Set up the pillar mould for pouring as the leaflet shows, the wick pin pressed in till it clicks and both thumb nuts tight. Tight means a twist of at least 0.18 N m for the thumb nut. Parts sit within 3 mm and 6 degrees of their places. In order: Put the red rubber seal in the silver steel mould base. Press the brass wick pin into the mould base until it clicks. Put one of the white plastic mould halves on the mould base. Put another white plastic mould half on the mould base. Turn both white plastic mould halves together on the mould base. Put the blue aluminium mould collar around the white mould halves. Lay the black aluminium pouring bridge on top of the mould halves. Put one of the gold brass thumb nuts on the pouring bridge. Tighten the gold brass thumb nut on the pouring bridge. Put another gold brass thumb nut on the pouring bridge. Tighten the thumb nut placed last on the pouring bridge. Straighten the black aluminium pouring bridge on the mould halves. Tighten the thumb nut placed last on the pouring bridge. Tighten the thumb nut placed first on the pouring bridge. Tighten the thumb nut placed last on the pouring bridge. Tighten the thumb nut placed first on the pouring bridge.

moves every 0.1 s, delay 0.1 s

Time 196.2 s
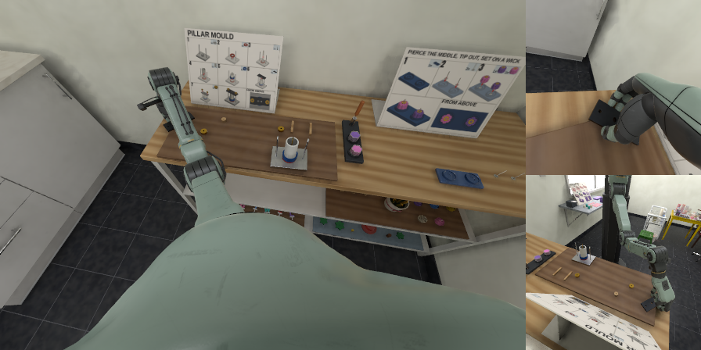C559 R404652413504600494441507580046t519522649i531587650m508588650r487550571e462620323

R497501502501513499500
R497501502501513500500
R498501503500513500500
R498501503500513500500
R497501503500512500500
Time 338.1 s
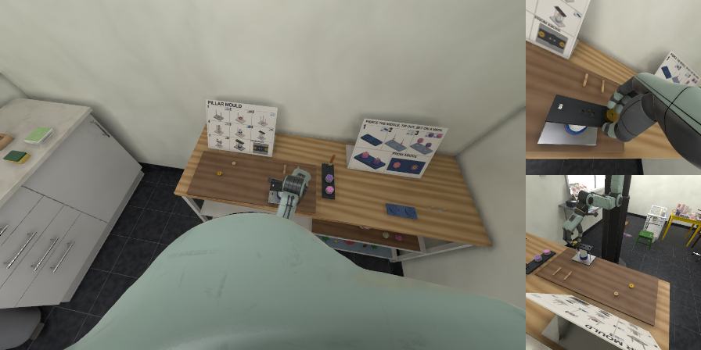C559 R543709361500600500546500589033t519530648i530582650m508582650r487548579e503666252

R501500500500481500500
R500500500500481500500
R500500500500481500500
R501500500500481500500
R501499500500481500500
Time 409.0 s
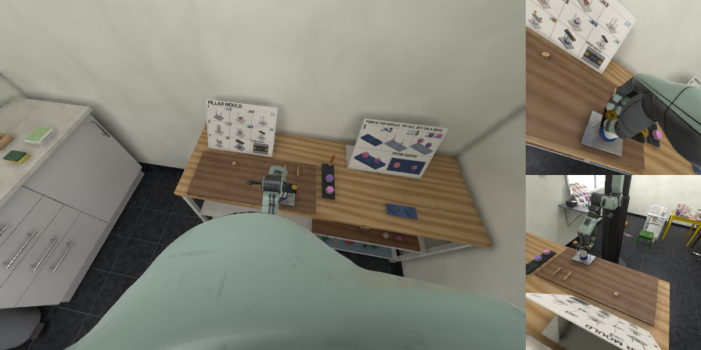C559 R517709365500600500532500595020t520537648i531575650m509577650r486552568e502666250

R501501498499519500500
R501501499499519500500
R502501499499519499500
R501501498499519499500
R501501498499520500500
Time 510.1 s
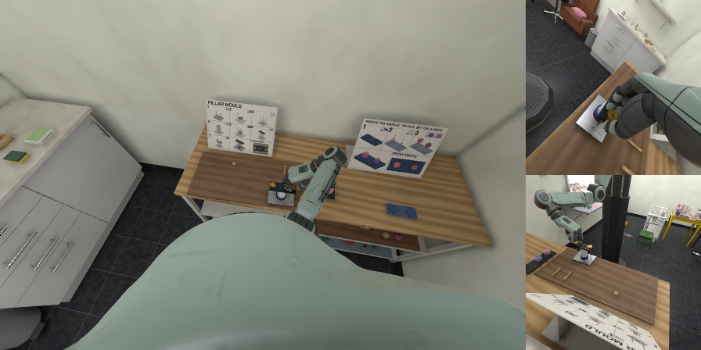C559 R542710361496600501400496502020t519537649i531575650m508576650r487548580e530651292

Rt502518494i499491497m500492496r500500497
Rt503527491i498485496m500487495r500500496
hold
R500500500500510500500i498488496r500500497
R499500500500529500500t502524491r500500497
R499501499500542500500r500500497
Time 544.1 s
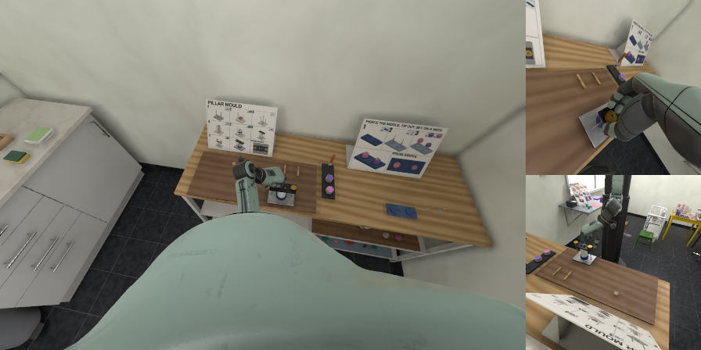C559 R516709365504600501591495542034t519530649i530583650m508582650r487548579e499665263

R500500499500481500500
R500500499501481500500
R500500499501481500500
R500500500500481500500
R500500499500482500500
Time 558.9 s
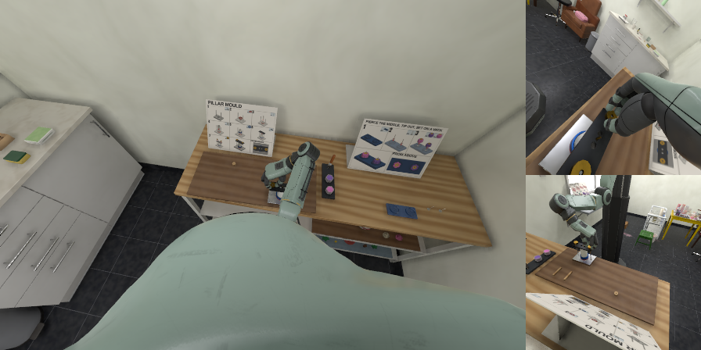C559 R516709365496600500400496497016t519538650i531573650m508574650r487548579e518655291

Rt501515495i499494498m500492497r500500496
hold
Rt501515496i499494499m500492497r500500497
Rt501514496i499495499r500500497
Rt501513496r500500497
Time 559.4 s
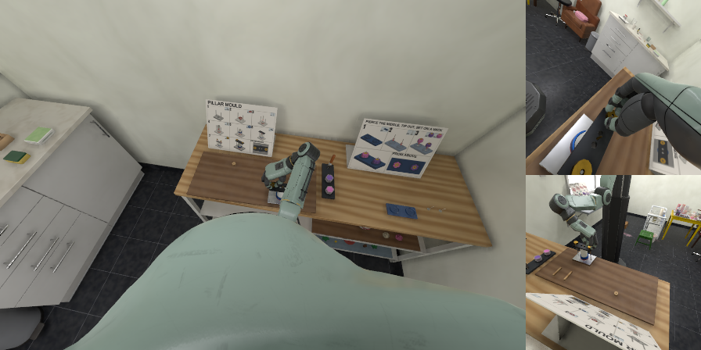C559 R516709364496600500400496497010t520542648i531570649m508573650r487548575e518655290

Rt501514496r500501497
Rt500508498i499498499m500496498r500500499
Rt500501500i499500500m500499500r500500502
Rt500499500i500501500m500501500
Rt500499500i500501500
Ri500502500m500501500
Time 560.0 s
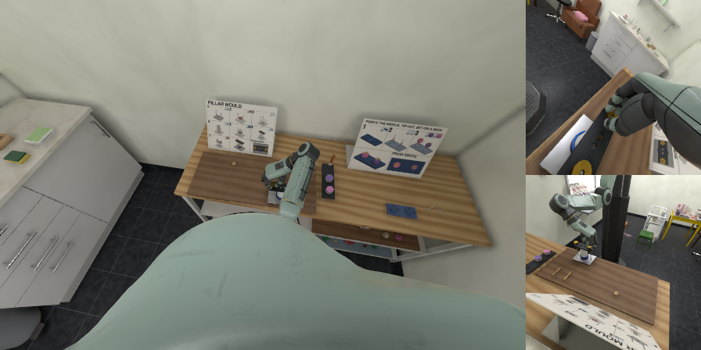C559 R516709364496600500400496497014t520539649i531571650m507575651r487549574e518655291

Rt500499500i500503500m500501500
Rt500496499i500506500m500504499r500500502
Rt500493499i500508500m501507499r500500504
Rt500492500i499509500m501508500r500500504
Rm500505500r500500503
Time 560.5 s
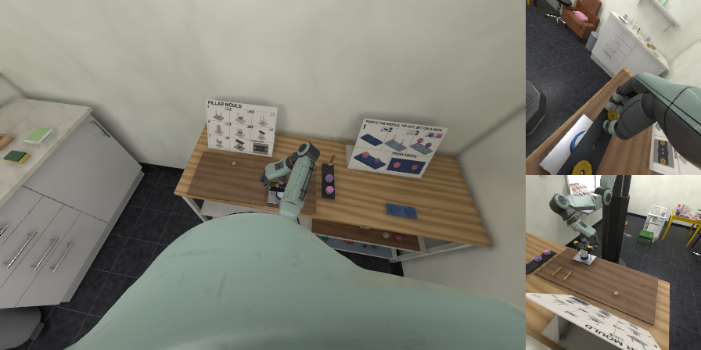C559 R516709364496600500400496497027t520534648i531579650m508581650r487549577e518655290

Rr500500502
Ri500501500
R500500500500503500500t500499500
R500500500500507500500
R500500500501511500500
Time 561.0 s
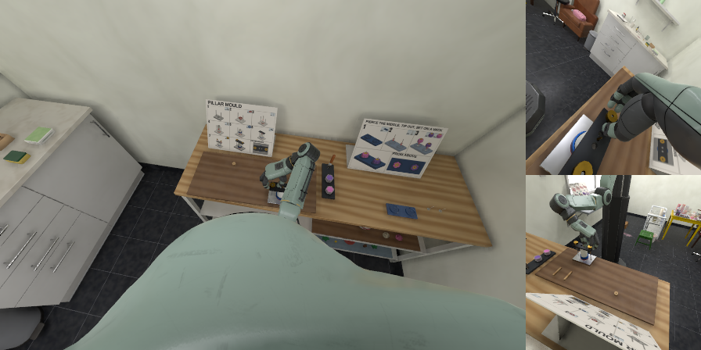C559 R516709364496600500400496501036t520529649i531584650m508584650r487549579e518655290

R500500500501516500500
R500500499500519500500
R499500499500520500500
R499500500501520500500
R499500500501520500500
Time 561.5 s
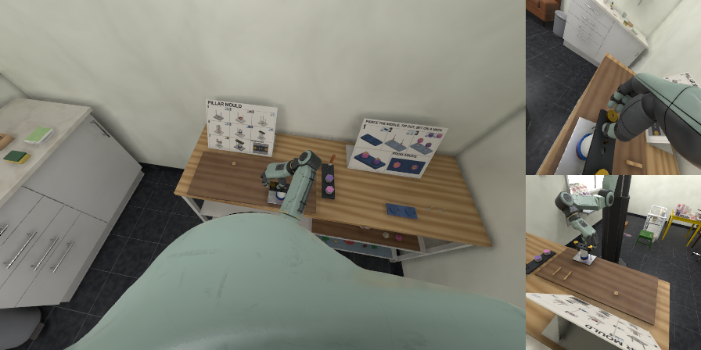C559 R516709364497600501406497533036t520529649i531584650m508584650r487549579e516659281

R500500499501520500500
R500500499500519500500
R499500500500519500500
R499500500501520500500
R499500499501520500500
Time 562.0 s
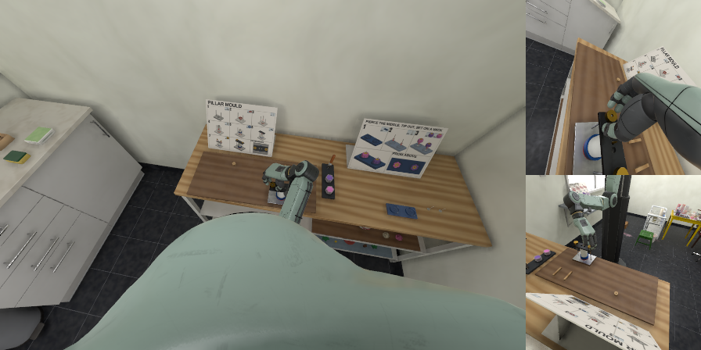C559 R516709365497600502425496566036t520529649i531584650m508584650r487549579e511663269

R499501500501519500500
R499501500501517500500
R500501500500513500500
R500501500500508500500
hold
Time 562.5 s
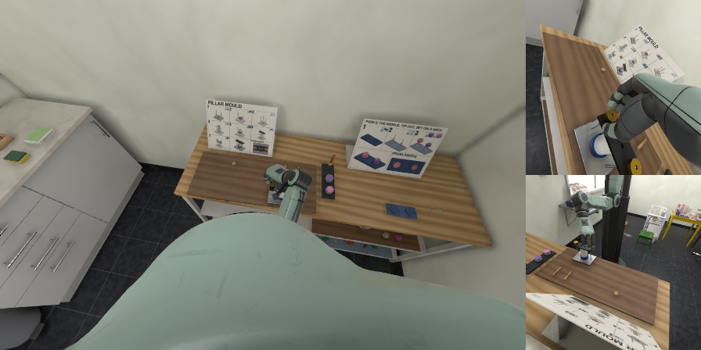C559 R516709365498600504449496586036t520529649i531584650m508584650r487549579e507665260

hold
R500500500500500499500t500502500i500498500m501498500
Rt500506500i500495500m501495500
Rt500509500i500492500m500492500
Rt500511500i500490500m500490500
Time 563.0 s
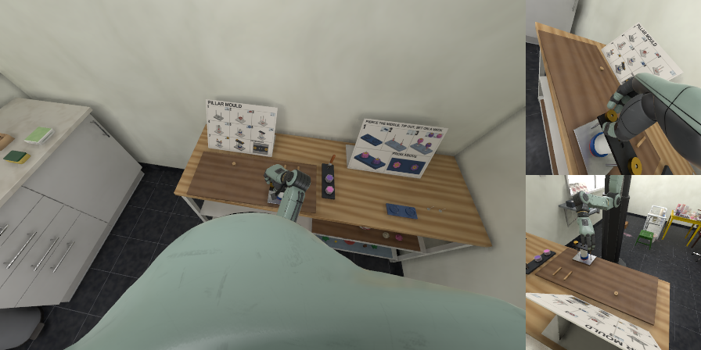C559 R516709365499600504450496587029t520532649i531580650m509581650r487549579e506665259

Rt500501500i500499500m500499500
Rt500508497i499496498m500496498r500500499
Rt501519494i499490497m499490496r500500496
Rt503528490i498485496m499485495
Rr500500496
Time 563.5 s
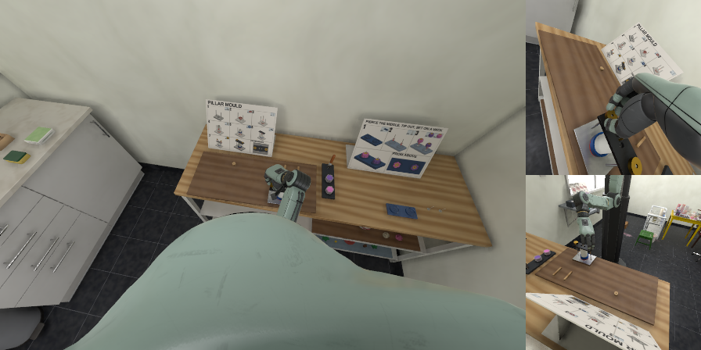C559 R516709365499600504450496587015t520540648i531574649m508574649r487549577e506665259

Rr500500497
Rr500500497
Rr500501497
Rr500501497
Rt502520493i499490497m500491496r500500498
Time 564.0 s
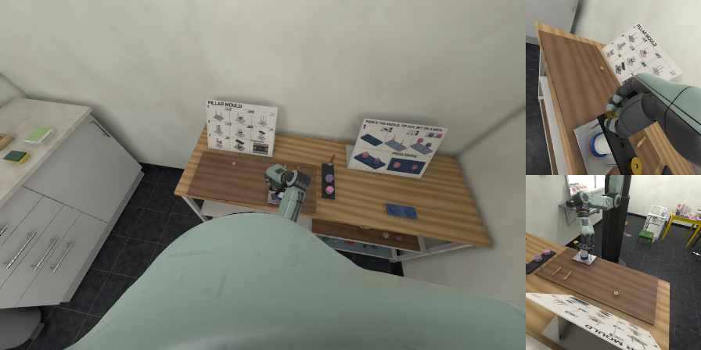C559 R516709365499600504450496587014t520540648i531573650m508573650r487549572e506665259

Rt501507498i499497499m500497499r500499501
Rt500499500i500501500m500501500r500499502
hold
Ri500501500
Rt500499500m500501500
Rt500498500i500503500m500503500
Rt500493500i500507500m500507500r500500502
Rt500492500i500507500m500507500r500500505
Rt500495500r500500505
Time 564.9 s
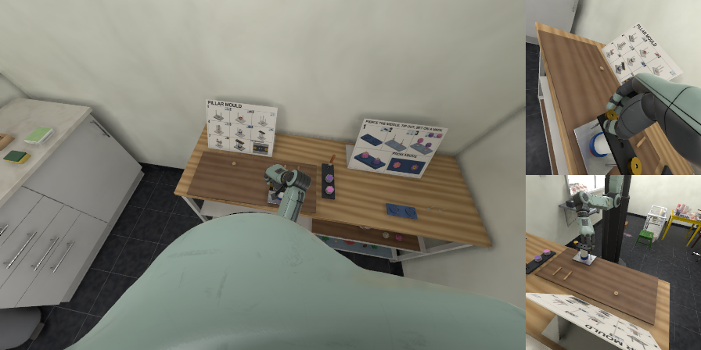C559 R516709365499600504450496587024t520535648i531578650m508579650r487548573e506665259

Rt500498500m500501500r500500504
Rr500500503
hold
R500499500500499500500
R500498500
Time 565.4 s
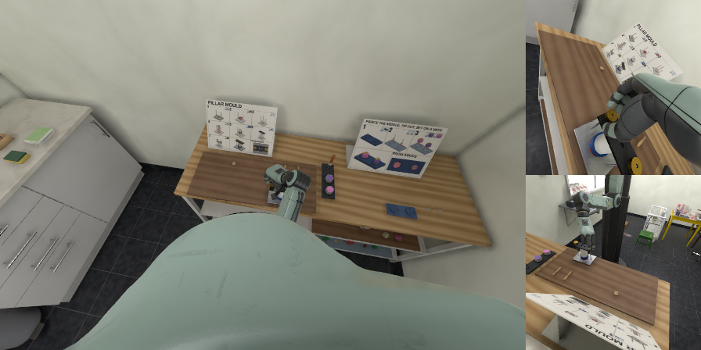C559 R516709365499600504450496586034t519530648i531583650m508583650r487548580e506665259

R500498500500499500500
hold
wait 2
R499501499
hold
hold
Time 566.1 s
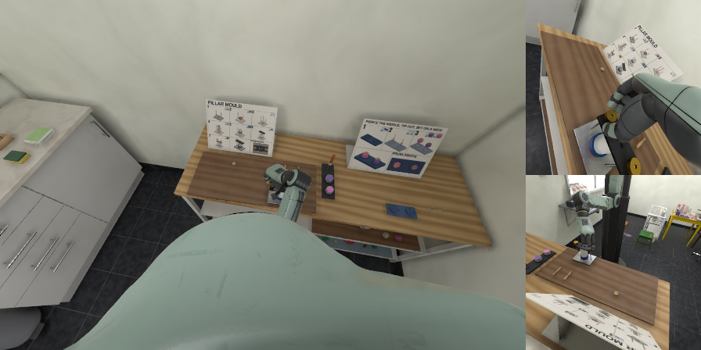C559 R516709364499600504449496586034t519530648i531583650m508583650r487548580e506665259

hold
Rt500503500i500496500m500496500
Rt500506500i500492500m500493500
Rt500509500i500490500m500490500
Rt500510500i500494500m500499500
Rt500503500i500499499
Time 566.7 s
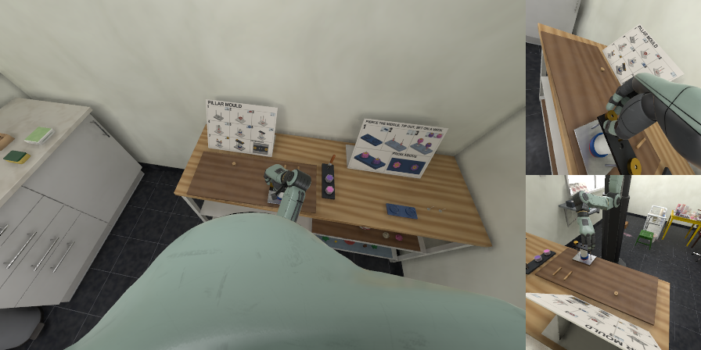C559 R516709364499600504449496586021t520536649i531575651m508577651r487548580e506665259

Rt500503499i499496499m500495498
R500501500t501513495i498491497m500488496r500500497
Rt502517494i498488496m500487495r500500496
Rt502520493i498488496m499487495
Rt502521493r500500497
Rr500500497
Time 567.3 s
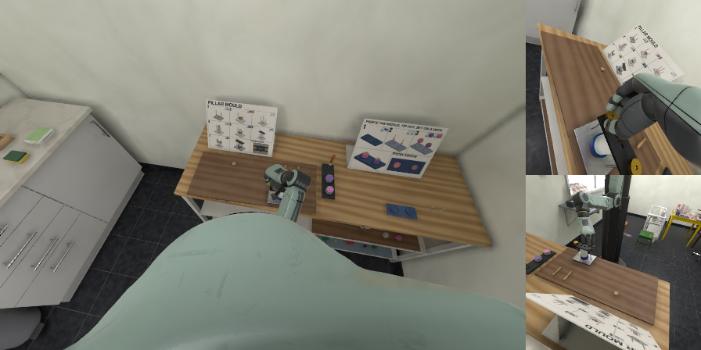C559 R516709364499600504449496586018t520538648i531573650m508576650r487548576e506665259

Rt502517495i498491497m500490496r500500497
Rt502519494i498489497m500488496r500501497
R501500500500502500500r500501497
R501500500500506500500t502521493m500488495r500501497
R501500500500511500500t502524492i498487496m500486494r500501497
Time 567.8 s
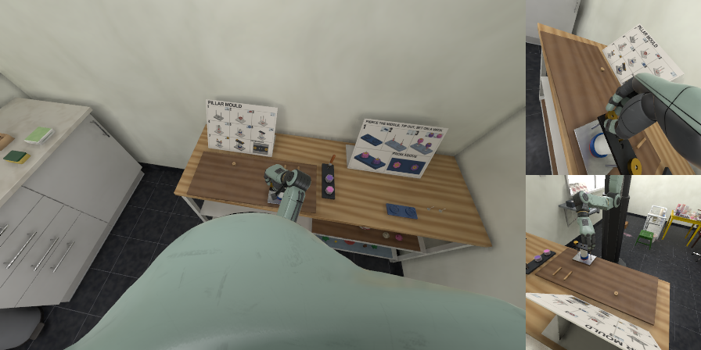C559 R516709364499600504450496586018t520538648i531573650m508576650r487549571e506665259

R500500500500515500500t503525491i498487495
R500500500500518500500r500501498
R500500500501519500500t505525491r499502499
R500500500501519500500
R501500501500519500500t509525491i497490496m499484493
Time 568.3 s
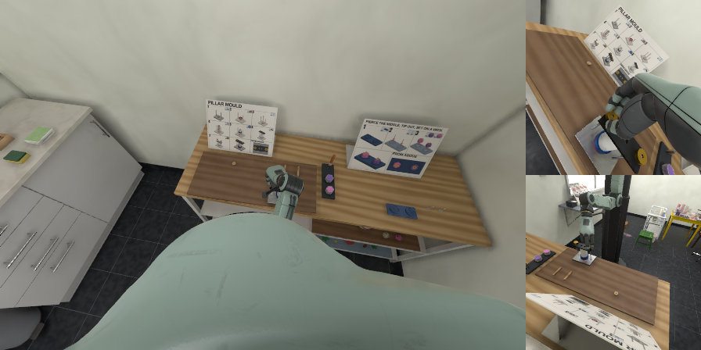C559 R516709364499600504476496597017t515538648i531571649m509577650r486551568e503666252

R501500501500519499500
R501500501500519499500
R501500501501519500500t509522493i498490497m498485494
R501500500501519500500t509524492i498489497
R501500500500519500500t509526491m499485494
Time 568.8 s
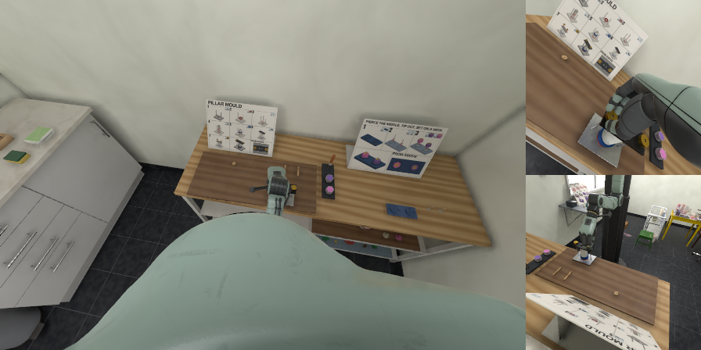C559 R516709365501600504511495599017t517538648i531572649m509576650r486552568e502666247

R501501501500519500500i497488496
R501501501500518500500
R501501501500518499500
R501501501500517499500
R502501499499514500500
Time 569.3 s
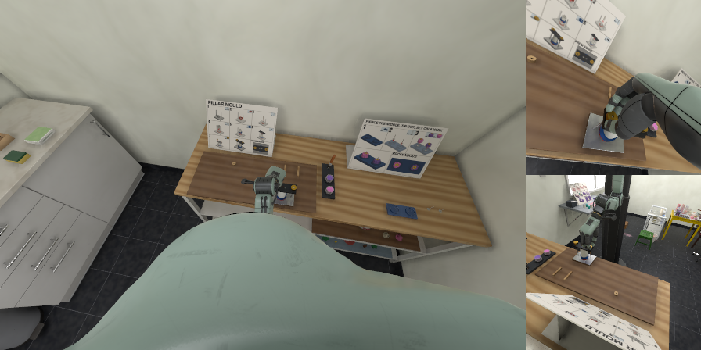C559 R516709365503600505544495590017t520538648i531570649m509576650r486552568e502666248

R503500499499509500500i498493497m498484493
hold
hold
hold
R502501498500504500500
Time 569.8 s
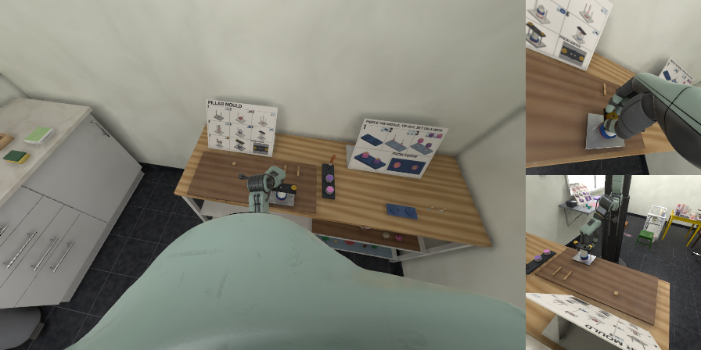C559 R516709365503600504556495583016t519538648i530570649m507577650r486552568e502666250

R502500498500509500500
R503500498499513500500
R503501499499516500500
R503501498499518500500t501524491i499492498m500481492
R503501497499518500500
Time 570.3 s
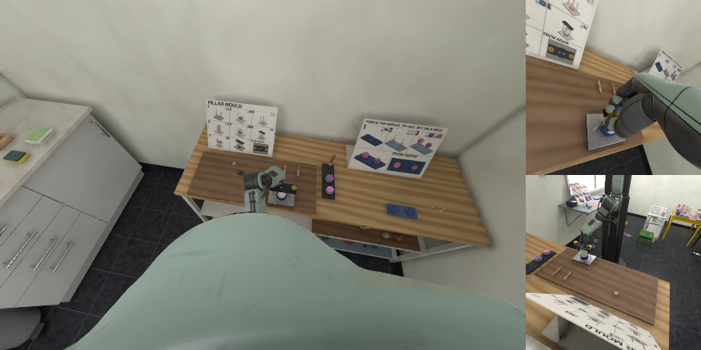C559 R516709365504600504569495572013t524541647i530568648m507577650r486552568e502666253

R503501497499518500500
R503500497499518500500t496521492i500499500m500482492
R503500497499518500500i499496498m500484494
R500500498499517501500t495513495i499492497
R499500498499517500500t496510496i499492497m500494498
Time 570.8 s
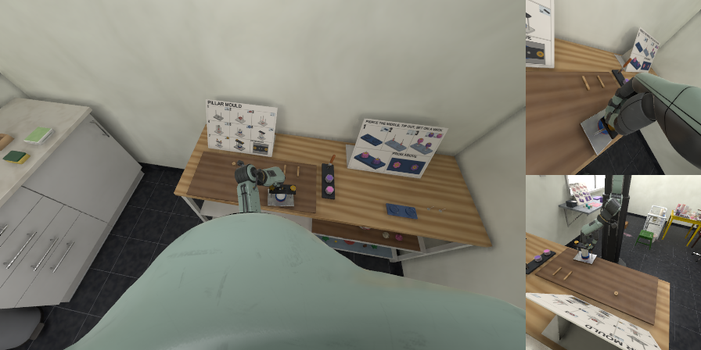C559 R516709365505600503589494545000t526552644i530566648m507566647r486552568e500665261

R499500498499517500500t496508497i499493498m500494498
R498500498499517500500t496506499i499494499m500495499
R498501498499517501500t496503499i499495499m500495498
R498501499499517501500t496501500i499496499m499495498
R498501499498517501500t497498501i499497500m499496499
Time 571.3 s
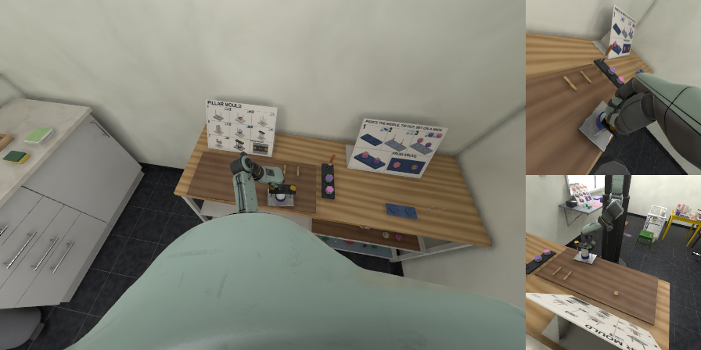C559 R516709365505600502599494514000t524552645i530565649m509568649r486552568e497663271

R498501498498517501500t497496502i500499500m499497499
R497502498499517501500t498495502m500497499r501499501
R497502498499514501500t498495501i500501500r501498503
R497502497499510501500t499496501m500496499r500498504
Rt499497501r500499504
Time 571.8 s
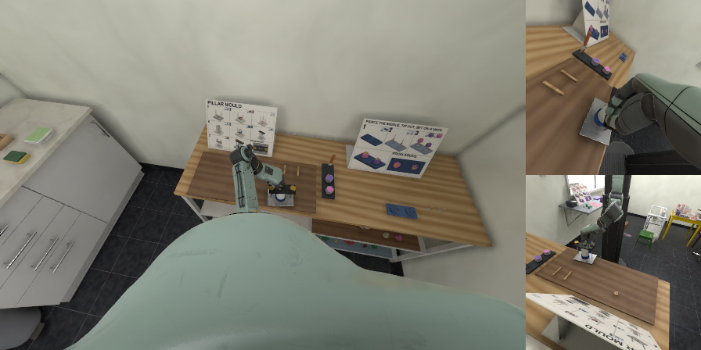C559 R517709366505600500598495483002t521547647i530564649m509571651r487551569e496660282

Rt499497501r500499504
R497502497498501501500i501501500r500499504
Rm499495498r500499503
Rr500500503
Rt499499500m499496498r500500502
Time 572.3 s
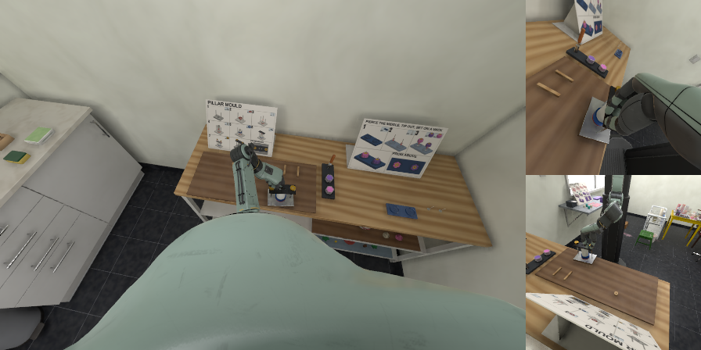C559 R517709365505600500597495478007t520543648i531566649m509572651r486549575e496659284

Rt499496500i500504501m499499499r500500502
Rt499491500i500511501m499505499r500500502
R497502498t499488500i500514500m499509499r500500502
Ri500512500m500508499
Rm500506499
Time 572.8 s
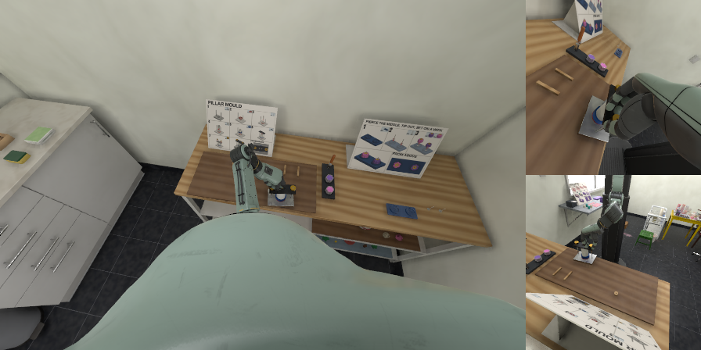C559 R516709365505600499598495478027t519533648i531578650m508580650r486549579e496659284

Rm500502500
hold
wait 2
R499499500t501497500i500503500m500502500
R499498498500499500500
R499497496500498500500
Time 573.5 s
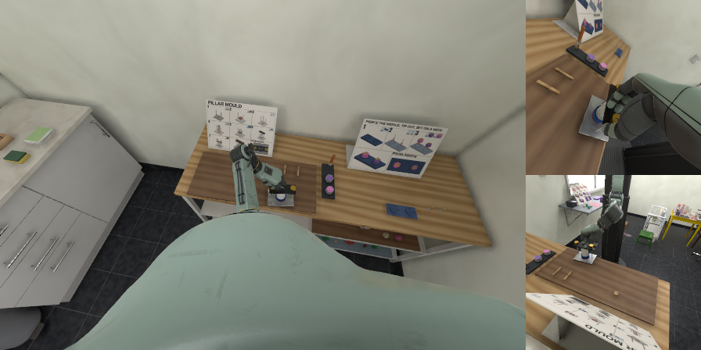C559 R516709365504600499598495479036t519529648i531584650m508584650r486549579e496659284

R498497494500497500500t500499500
R497498493500494500500
R498500493500491500500
R499500496500487500500
R499500497500484500500
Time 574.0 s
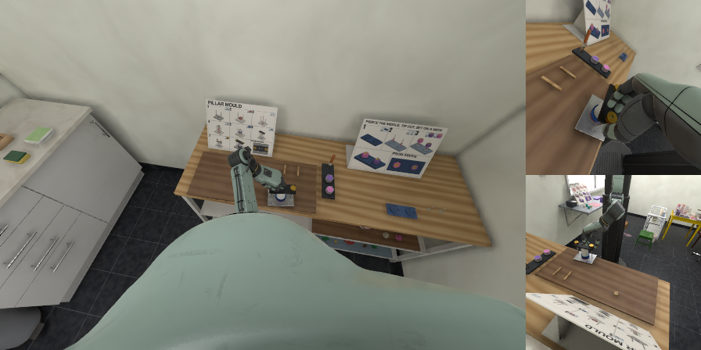C559 R515708362505600499599495491039t520527648i531585650m508585650r486549579e496661278

R499500498500482500500
R500500499500482500500
R500500499500482500500
R500500499501482500500
R500500499501482500500
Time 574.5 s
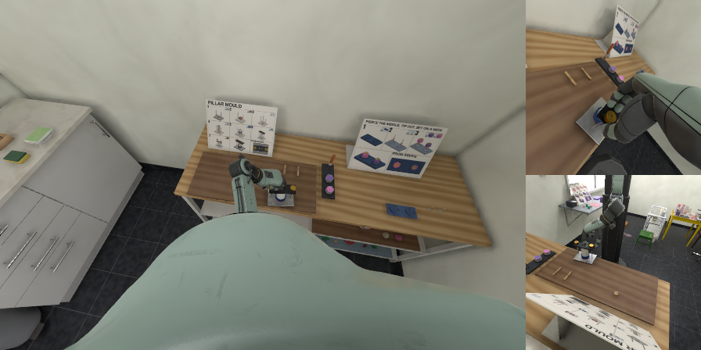C559 R515708361505600500597496525039t520527648i531585650m508585650r486549579e498664267

R500501499500482500500
R500501499500482500500
R500500499501482500500
R500499499501482500500
R500500499500482500500
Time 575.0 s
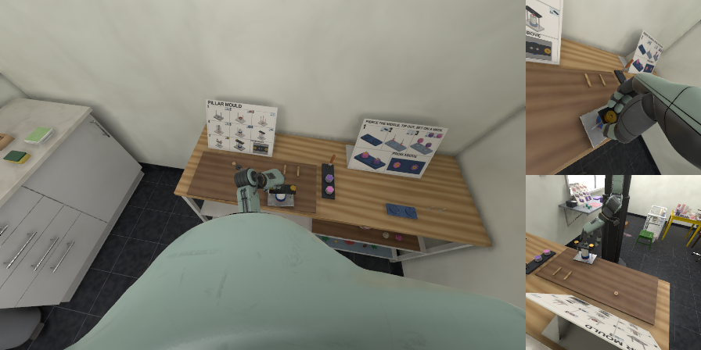C559 R515708361504600502582495557039t520527648i531585650m508585650r486549579e501666256

R501500499500482500500
R501500500501482500500
R500500499501482500500
R500500499500482500500
R501500499500482500500
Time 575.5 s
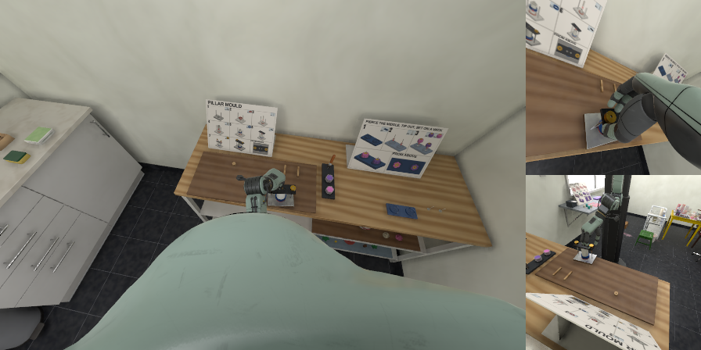C559 R515708361504600503557495582039t520527648i531585650m508585650r486549579e502666247

R501500500501482501500
R500500500500482501500
R500500499500482500500
R500500500500482500500
R501500500500482500500
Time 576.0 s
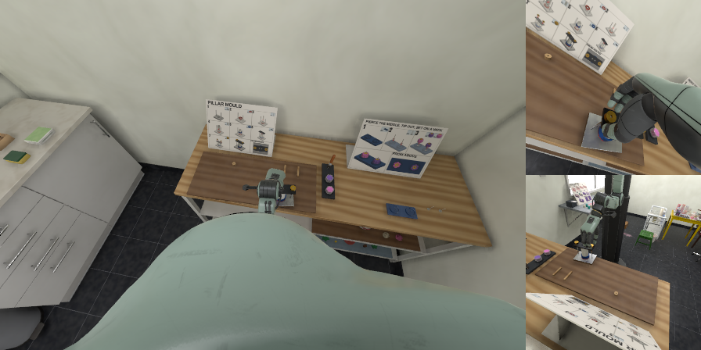C559 R515708361502600504525496597039t520527648i531585650m508585650r486549579e501666244

R501500500500482500500
R501501500500482500500
R501501500500482500500
R501501499500482500500
R501500499500482500500
